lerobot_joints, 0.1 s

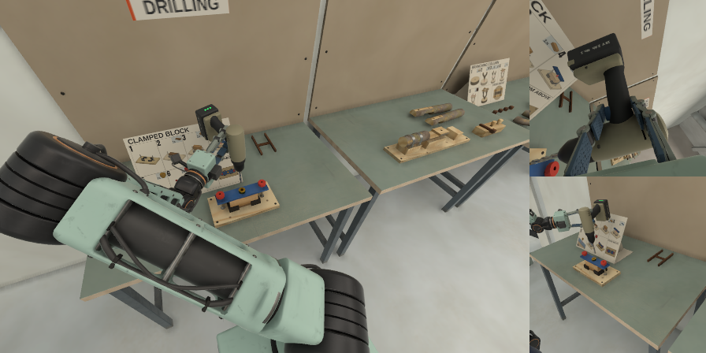R joints -57 54 -36 116 83 -63 87, 614 3 331, 74 -67 6, -12 -5 99, 54. Torso joints 421. Base. Head -21 46. Camera -3 106 779, 65 -25 -72, -36 -93 0
{"j1.pos": -57.1, "j2.pos": 54.1, "j3.pos": -35.7, "j4.pos": 116.2, "j5.pos": 82.6, "j6.pos": -62.9, "j7.pos": 87.0, "grip.pos": 39, "t1.pos": 421.3, "forward.pos": 0.0, "left.pos": 0.0, "turn_left.pos": 0.0, "pan.pos": -21.3, "tilt.pos": 45.9}

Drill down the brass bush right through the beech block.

{"j1.pos": -57.3, "j2.pos": 54.3, "j3.pos": -35.9, "j4.pos": 116.3, "j5.pos": 82.6, "j6.pos": -63.6, "j7.pos": 87.8, "grip.pos": 18, "t1.pos": 421.8, "forward.pos": 0.1, "left.pos": 0.0, "turn_left.pos": 0.0, "pan.pos": -21.3, "tilt.pos": 45.9}
